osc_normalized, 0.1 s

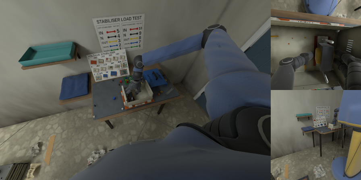R 613 -157 848, 0 14 -99, 1 99 14, 66, tips 0 -20 177, 15 68 179, -15 68 178. Base. Head -17 53. Camera 129 -28 1581, 58 -18 -80, -30 -96 0

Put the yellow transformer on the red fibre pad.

[-0.001, -0.004, 0.107, 0.000, 0.000, 0.000, 0.13, 0.000, 0.000, 0.000, 0.000, 0.000, 0.000, 0.000, 0.000, 0.000, 0.000, 0.000, 0.000, 0.000, 0.000]
